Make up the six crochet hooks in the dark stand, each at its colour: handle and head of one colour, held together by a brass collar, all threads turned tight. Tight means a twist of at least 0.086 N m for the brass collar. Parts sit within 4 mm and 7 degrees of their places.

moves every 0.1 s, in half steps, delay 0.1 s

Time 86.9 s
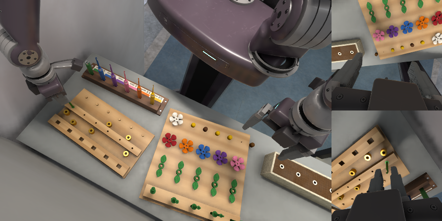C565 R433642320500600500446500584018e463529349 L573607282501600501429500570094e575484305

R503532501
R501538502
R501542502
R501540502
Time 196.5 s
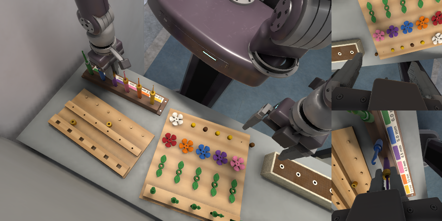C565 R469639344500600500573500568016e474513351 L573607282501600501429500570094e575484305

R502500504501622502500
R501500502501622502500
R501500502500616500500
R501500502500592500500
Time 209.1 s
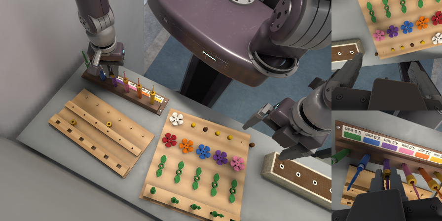C565 R469639344500600500600500498016e475513351 L573607282501600501429500570094e575484306

R501498502500568500500
R501500502500528500500
hold
hold
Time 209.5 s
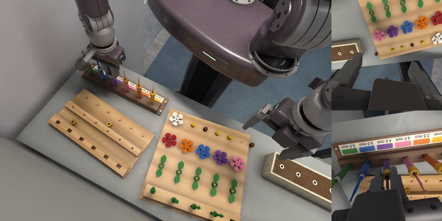C565 R469639344500600500592500460017e474513351 L573607282501600501429500570094e575484306

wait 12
R501500502500500500511
R501496502500492500500
R501478502500458500500
R501456502500422500500
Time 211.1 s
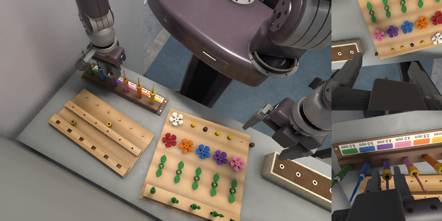C565 R469639344500600500594500465028e475511351 L573607282501600501429500570094e575484306

R500434500500408500500e509438511 Le501500502
R500420500499408498500
R499420487501406497500e542436547 Le501502502
R498432466502400499500e560458553
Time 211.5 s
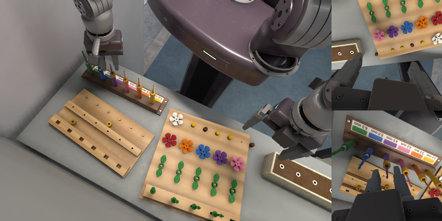C565 R469624343500600498595501531028e475498352 L573607282501600501429500570094e575484304

R500462444504382500500e560478548 Le502506514
R494488435509360505500e538512488 Le499494494
R482528427509352511500
R487570425502376506500
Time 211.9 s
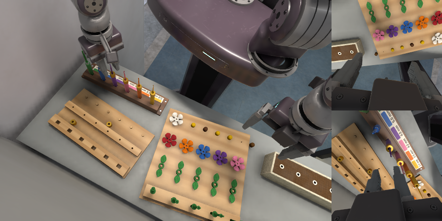C565 R470623332500600499554500584028e481502349 L573607282501600500429500570094e575484306

R498584429499396498500
R499584431497398499500
R500582435497398499500
R500580439497396499500
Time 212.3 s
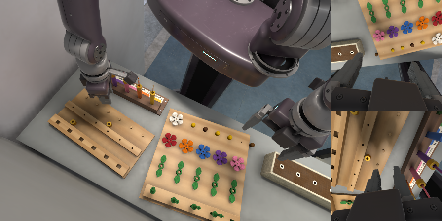C565 R469640317500600501481499598028e479520335 L573607281501600501429500570094e575484306

R501570452497396499500
R500556470497398499500
R500534485496426500500
R501512497497466499500
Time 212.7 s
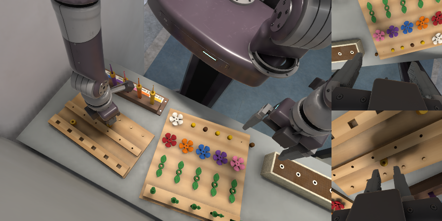C565 R469654308500600501421499561028e479532329 L573607281501600501429500570094e575484306

R501500502498492501500
hold
hold
R498508501
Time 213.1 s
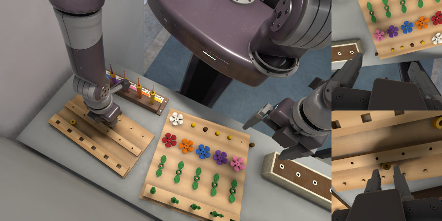C565 R469655307500600500416500555028e479532329 L573607282501600501429500570094e575484306

R499518503
R499522503
R501520502
R501516502
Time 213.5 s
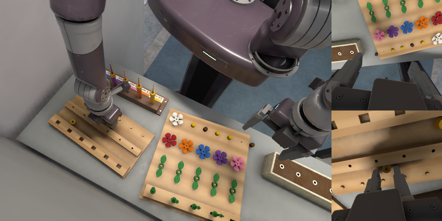C565 R469658307500600500416500555028e478536328 L573607281501600501429500570094e575484306

R502512504
hold
R501502502
hold
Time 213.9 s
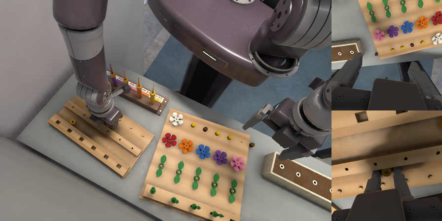C565 R469661307500600500416500555028e478538327 L573607282501600501429500570094e575484306

R501498502500500500472
R499498503
hold
hold
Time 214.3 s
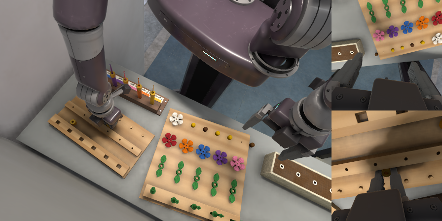C565 R469661307500600500416500555017e478538327 L573607282501600501429500570094e575484306

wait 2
R501478502
R500454504500494500500
R497432512500460500500
R494422522499422498500
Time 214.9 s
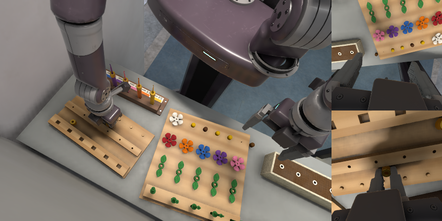C565 R469655308500600500414500551017e478530330 L573607281501600501429500570094e575484306

R490422537499402498500
R486428549502396499500
R483434557502394499500
R482440564502394499500
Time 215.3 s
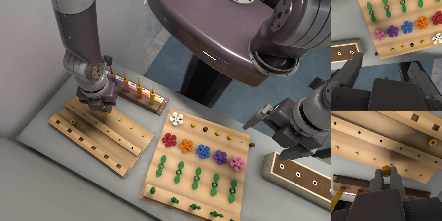C565 R466639315500600500401500484017e478516339 L573607282501600501429500570094e575485306

R480446570500394500500
R479452574500394500500
R479454574502394499500
R480454576502394499500
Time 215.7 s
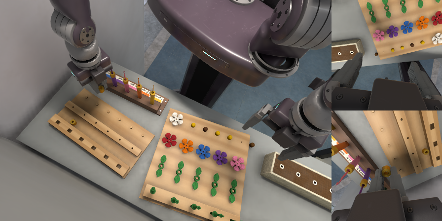C565 R462629329500600499439499420017e476505351 L573607282501600501429500570094e575485306

R478456577500394500500
R479460574500394500500
R484476564500394500500
R486494549502402499500
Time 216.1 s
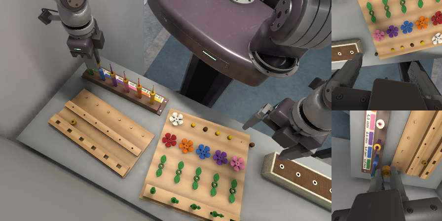C565 R458620344500600499511499401017e475498363 L573607282501600501429500570094e575485306

R492502527502436499500
hold
hold
R501498502
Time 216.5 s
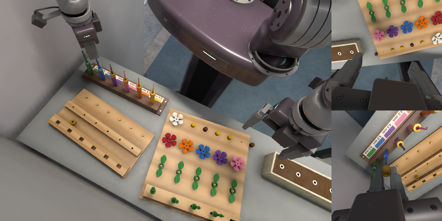C565 R456620349500600500547500412017e474498364 L573607282501600501429500570094e575484306

R501500502
R499506503
R499514503
R499520503e481512486 Le501500502
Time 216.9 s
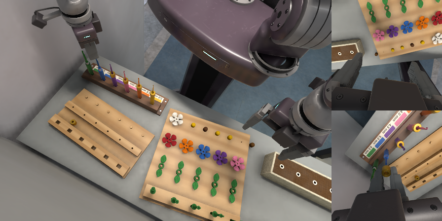C565 R456621349500600500547500412017e472499364 L573607282501600501429500570094e575484306

R500524500
R501534502
R501546502
R501548502498500501500
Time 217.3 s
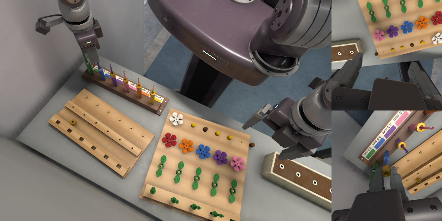C565 R456628349500600501547500411017e467504359 L573607282501600501429500570094e575485306

R501544502
R501532502
R501522502
R503514501
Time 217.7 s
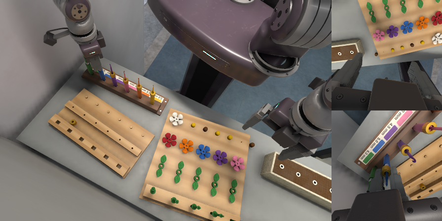C565 R456636349500600500547500412017e464511356 L573607282501600501429500570094e575485307

R503510503
R501504502
R501502502
hold
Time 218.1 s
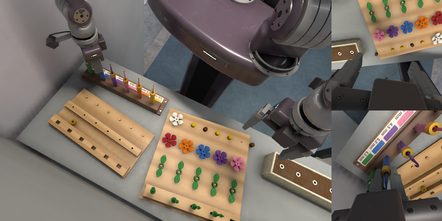C565 R456638349500600500547500412017e463512356 L573607282501600501429500570094e575485306

hold
hold
hold
hold
R500502504500546500500e488502492 Le501500502
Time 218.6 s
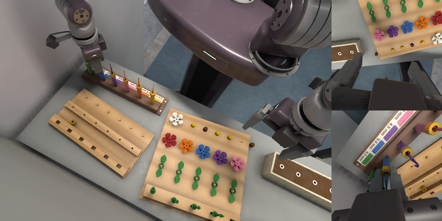C565 R456638349500600500547500412017e463512356 L573607282501600501429500570094e575485306

R499502507500592500500
R499502509500614500500
R504502509500618500500
R506502508501620502500
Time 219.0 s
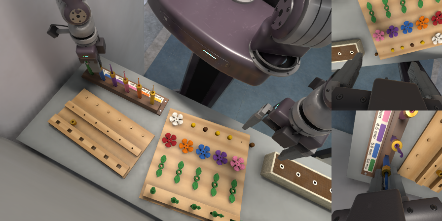C565 R456638350500600500486500401017e463512357 L573607282501600501429500570094e575485307

R505502507503620501500
R505502507502620499500e497502497
R507502506500620500500e503504503 Le499500498
R509502505500620500500e506504504
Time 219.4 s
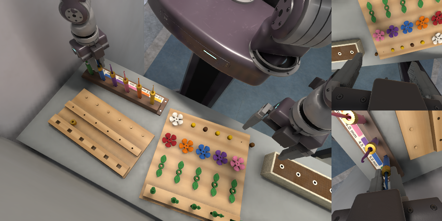C565 R457638351500600500415500447017e464512357 L573607282501600501429500570094e575485307

R508502503502620499500e504504498
R507502501502620499500e503502497
R509502501502620499500e503502497
R508502499500618500500e503502497
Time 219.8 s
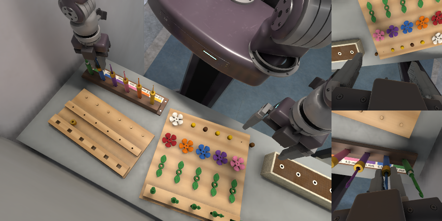C565 R458638351500600500405500530017e465512357 L573607282501600501429500570094e575485307

R507502497500618500500e474500470 Le499500498
R505502496500620500500e476500469
R502502495499620503500
R502502495500624504500
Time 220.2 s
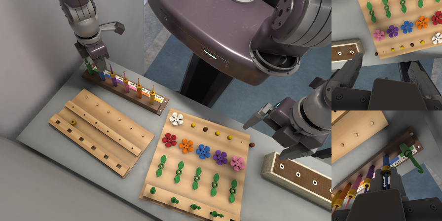C565 R459638350501600501459500591017e465512356 L573607282501600501429500570094e575485306

R502502495501622502500
R500502496500620500500e498504494
R498502496500620500500e498504496
R497502497500620500500
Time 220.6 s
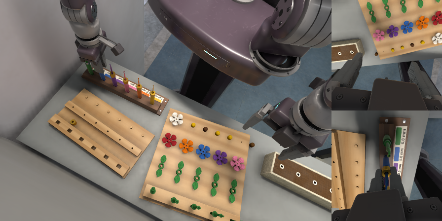C565 R459638349500600500545500589016e465512355 L573607282501600501429500570094e575485307

R495502498500618500500e494504496
R495502498501618502500e495504498
R494502501501620502500
R494502501501620502500
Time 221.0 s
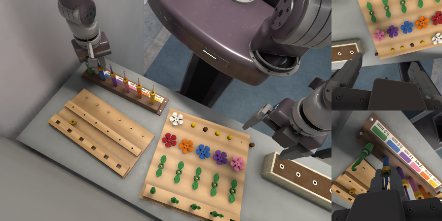C565 R458638348500600500597500525016e464512355 L573607282501600501429500570094e575485307

R494502502500616500500
R494502502500594500500
R494502502500566500510
R496502502502534499508
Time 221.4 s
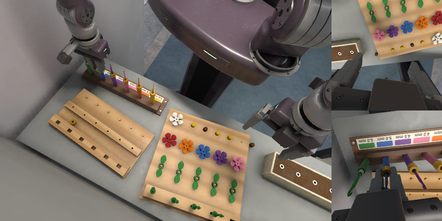C565 R457638349500600500588500452016e463512355 L573607282501600501429500570094e575485307

R498502501500512500500
R500498500
R501496502500494500500
R505496507500454500500
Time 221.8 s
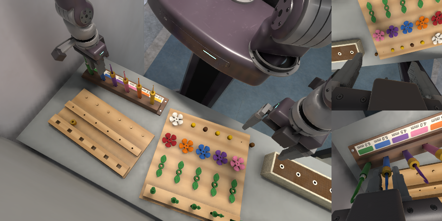C565 R456639349500600500583500444024e463513355 L573607282501600501429500570094e575485307

R507496510500408500500
R506496508499384498500
R504498505499378498500
R501500502497378499500
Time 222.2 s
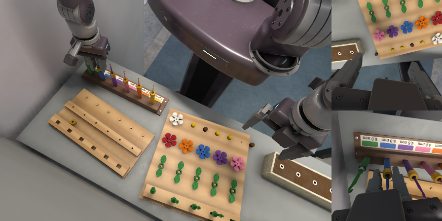C565 R457638350500600500600500506024e464512355 L573607282501600501429500570094e575485307

R501500502497378499500
R501500502499378498500
R501498502500380500500
R501498502498380501500
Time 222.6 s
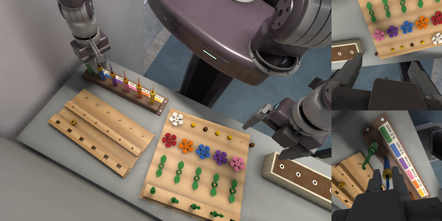C565 R457639350500600500558500581024e464512356 L573607282501600501429500570094e575485307

R501498502497378499500
R501500502499378498500
R501500502500378500500
R501500502500378500500
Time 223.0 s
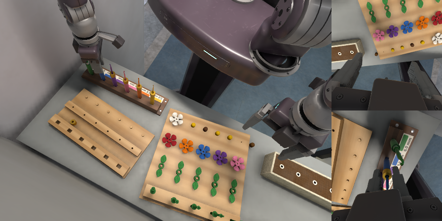C565 R457639350500600500474500597024e464512356 L573607282501600501429500570094e575485307

R503498501500378500500
R503498501499380498500
R501498502499380498500
R501500502498378501500
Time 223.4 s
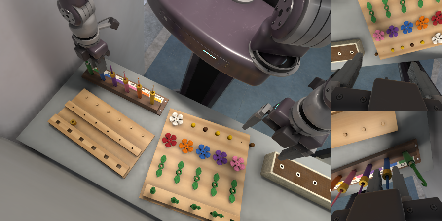C565 R457638350500600500409500541024e463512355 L573607282501600501429500570094e575485307

R501500502498378501500
R501498502500378500500
R502498504499380498500
R501500502499380498500
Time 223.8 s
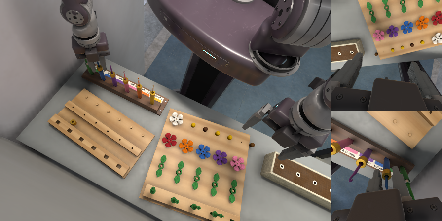C565 R457638350500600500411500455024e464512356 L573607282501600501429500570094e575485307

R501500502498378501500
R501500502498378501500
R501498502498382501500
R501498502499406498500
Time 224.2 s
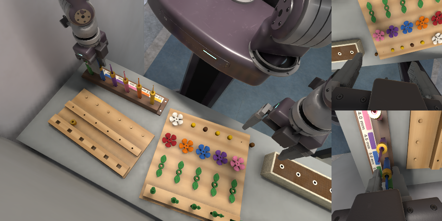C565 R457639350500600500478500402024e464512356 L573607282501600501429500570094e575485307

R503498501500436500476
R500500500500466500500
R500498500
hold
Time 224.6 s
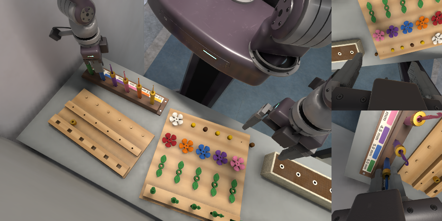C565 R457639350500600500520500402016e464512356 L573607282501600501429500570094e575485307

hold
hold
hold
hold
R501500502500546500500
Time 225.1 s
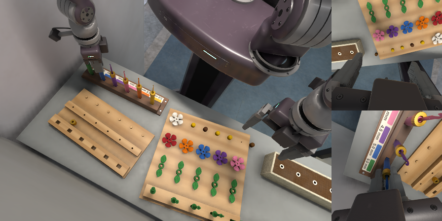C565 R457638350500600500519500402016e464512356 L573607282501600501429500570094e575485307

R501500502500590500500
R501500502500614500500
R501500502500618500500
R501500502500622500500
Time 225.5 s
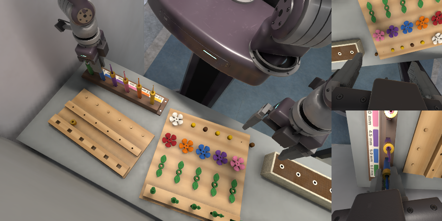C565 R457639350500600500457500410016e464513357 L573607282501600501429500570094e575485307

R501500502501622502500
R501498502503622501500
R501498502502620499500
R501500502500620500500
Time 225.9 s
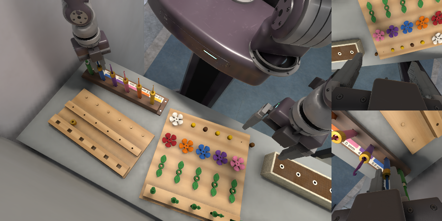C565 R457638350500600500403500476016e464512356 L573607282501600501429500570094e575485307

R501500502501622502500
R501498502501622502500
R501500502501622502500
R501500502500622500500
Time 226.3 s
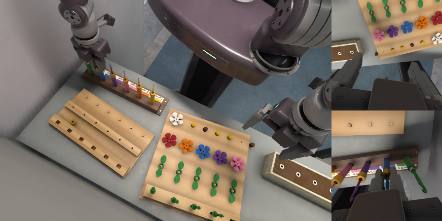C565 R457639350500600500420500560016e464513356 L573607282501600501429500570094e575485307

R501498502500622500500
R501498502502620499500
R501500502502620499500
R501500502501622502500
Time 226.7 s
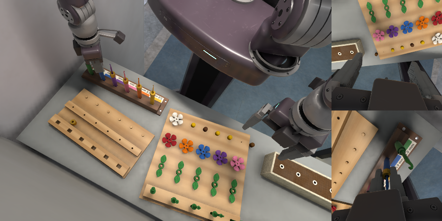C565 R457639350500600500496500600016e463512356 L573607282501600501429500570094e575485307

R502498504501622502500
R502498504501622502500
R501500502500622500500
R501500502502622499500
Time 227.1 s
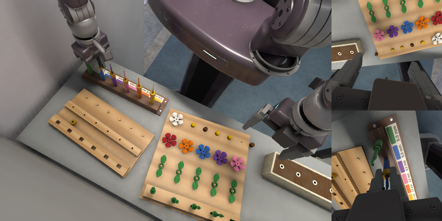C565 R457639350500600500575500566016e464513356 L573607282501600501429500570094e575485307

R501500502502622499500
R501500502501622502500
R501498502501618502500
R501498502501596502500
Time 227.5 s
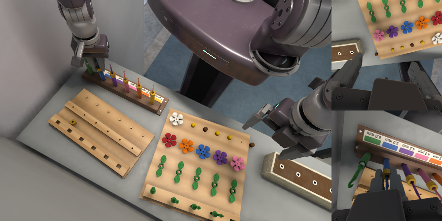C565 R457639350500600500599500483016e464513356 L573607282501600501429500570094e575485307

R501500502500568500510
R501500502500536500508
R501498502502514499500
hold
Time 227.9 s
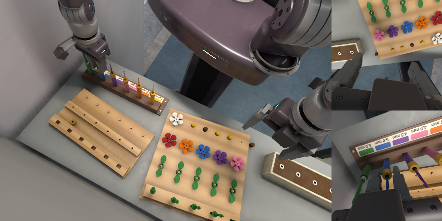C565 R457639350500600500583500444024e464513356 L573607282501600501429500570094e575485307

R501498502500496500500
R501500502498458501500
R501500502498412501500
R500498500500384500500
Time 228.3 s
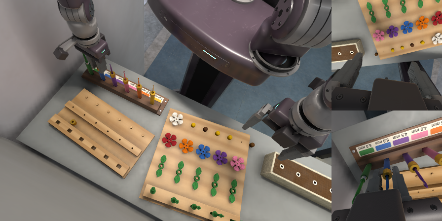C565 R457639350500600500592500461024e464513356 L573607282501600501429500570094e575485307

R503498501500378500500
R503498501499378498500
R501498502499378498500
R501500502499378498500
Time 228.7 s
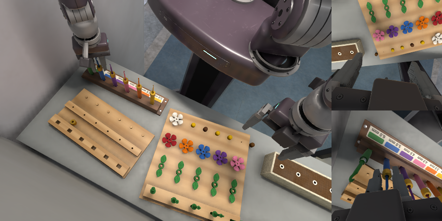C565 R458639350500600500589500546024e464512356 L573607282501600501429500570094e575485307

R500500500497378499500
R501498502497378499500
R501498502498380501500
R502500504500380500500
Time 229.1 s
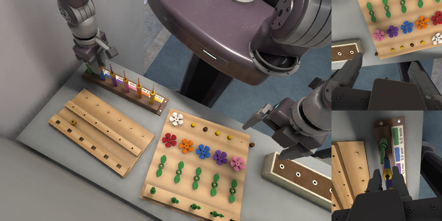C565 R457639350500600500520500598024e464513356 L573607282501600501429500570094e575485307

R501500502500378500500
R501498502500378500500
R501498502499378498500
R501498502499378498500
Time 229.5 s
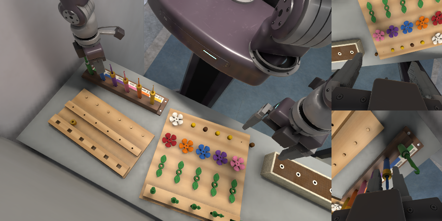C565 R457639350500600500437500578024e464512356 L573607282501600501429500570094e575485307

R501500502500378500500
R500500500498380501500
R503500501498380501500
R502498504500380500500
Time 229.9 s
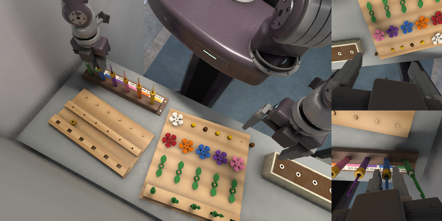C565 R457639350500600500400500500024e464513356 L573607282501600501429500570094e575485307

R501498502500382500500
R501500502499382498500
R503500501499380498500
R501498502499380498500
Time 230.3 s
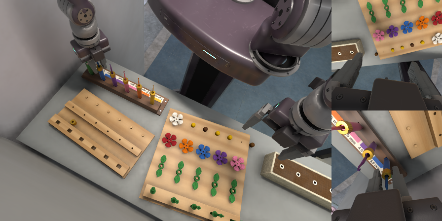C565 R457639350500600500435500424024e463513355 L573607282501600501429500570094e575485307

R501498502498380501500
R501498502498400501500
R501498502500430500476
R501498502500462500500
